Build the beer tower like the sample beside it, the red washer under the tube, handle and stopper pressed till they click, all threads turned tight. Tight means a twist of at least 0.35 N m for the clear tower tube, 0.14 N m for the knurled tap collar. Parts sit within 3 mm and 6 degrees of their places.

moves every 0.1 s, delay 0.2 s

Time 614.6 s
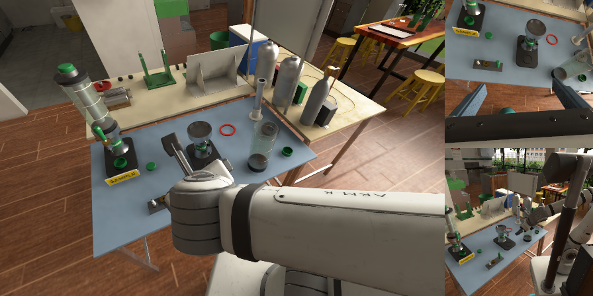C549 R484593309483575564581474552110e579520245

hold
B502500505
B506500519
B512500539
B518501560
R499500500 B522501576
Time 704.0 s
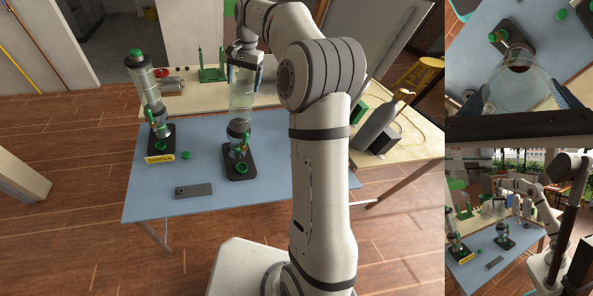C549 R517594409500600501414500551098e534535317

R500499501
hold
hold
hold
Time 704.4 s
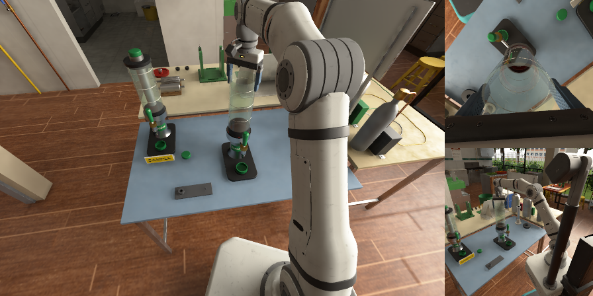C549 R517594409500600501414500551098e533535317

hold
R500498499
R500497499
R500496499
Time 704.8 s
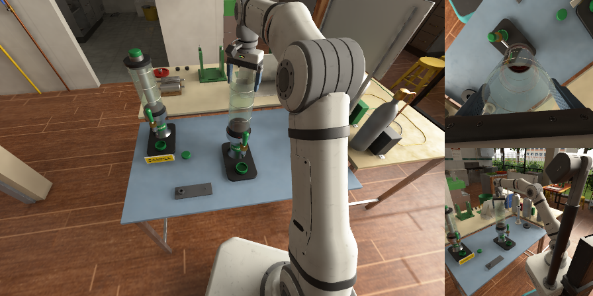C549 R517594409500600501414500551098e534535317

R500496500
hold
hold
hold
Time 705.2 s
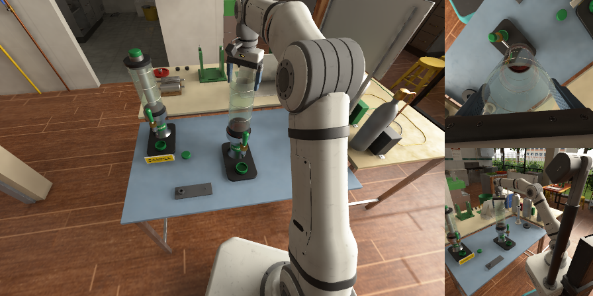C549 R517593409500600500414500551098e534535317

R500499499
R500501499
R500502499
R500503499
R500502499
R500502499
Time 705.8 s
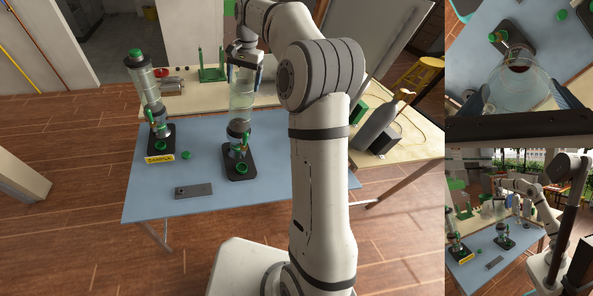C549 R517594409500600500414500551098e534535317

R500502498
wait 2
R500502499500520500500
R500502499500541500500
R500502500500551500500
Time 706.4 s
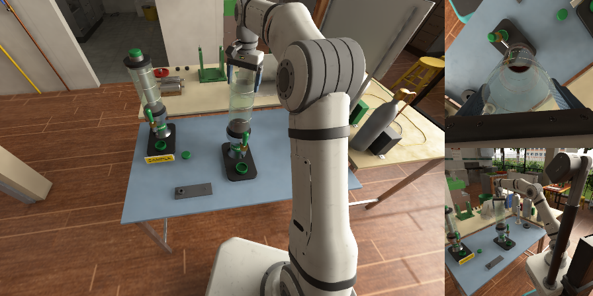C549 R517595409500600500414500551098e534535317

R500502500500552500500
R500502500500552500500
R500502500500552500500
R500502500500552500500
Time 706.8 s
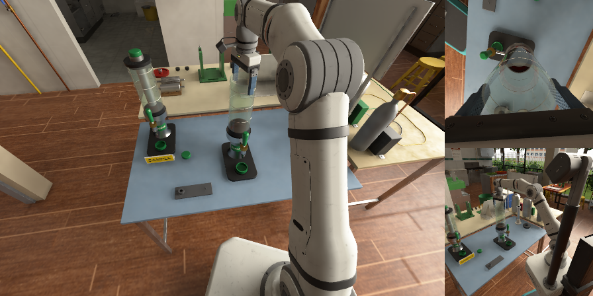C549 R517595409500600500471500596098e534535318

R500502500500553500500
R500501500500553499500
R500501500500552499500
R500501499500552499500
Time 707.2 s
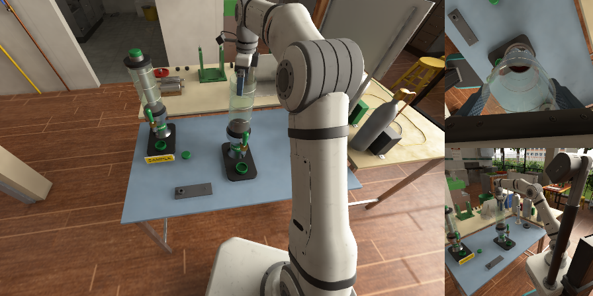C549 R517595409500600500544500590098e534535318

R500502499500548499512
R500502499500531499500
hold
hold
